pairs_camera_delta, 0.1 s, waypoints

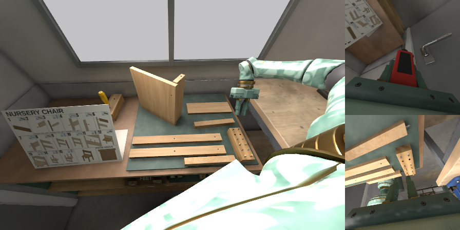R 339 -11 574, -3 97 26, 100 4 -2, 20. L -811 109 177, -19 47 86, -68 57 -46, 42. Base. Head -27 50. Camera 612, 0 -64 -77

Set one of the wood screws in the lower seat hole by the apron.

R: position x=+21 y=+36 z=+22 rotation rx=+0.6 ry=-1.8 rz=-2.1 | L: position x=+0 y=+0 z=-1 rotation rx=-0.6 ry=+0.0 rz=-0.2 grip=-10 | base forward=+0 left=+0 turn_left=+0.0 | head pan=+0.3 tilt=+0.0
